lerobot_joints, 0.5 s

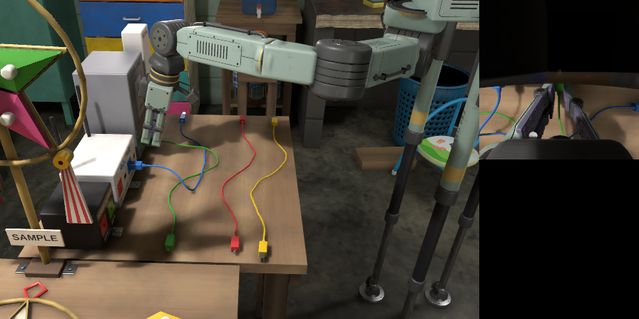R joints -60 101 91 93 -92 -76 -35, 819 121 856, 26 0 -96, 1 -100 0, 14. Torso joints 613. Base. Camera 579 1016 1387, 3 -83 -55, -100 -4 0
{"j1.pos": -59.9, "j2.pos": 100.5, "j3.pos": 91.2, "j4.pos": 93.4, "j5.pos": -91.7, "j6.pos": -75.6, "j7.pos": -35.1, "grip.pos": 12, "t1.pos": 613.4, "forward.pos": 0.0, "left.pos": 0.0, "turn_left.pos": 0.0}

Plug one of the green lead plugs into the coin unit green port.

{"j1.pos": -58.9, "j2.pos": 99.6, "j3.pos": 91.3, "j4.pos": 91.9, "j5.pos": -89.6, "j6.pos": -73.7, "j7.pos": -34.9, "grip.pos": 0, "t1.pos": 613.3, "forward.pos": -0.1, "left.pos": 0.0, "turn_left.pos": 0.0}
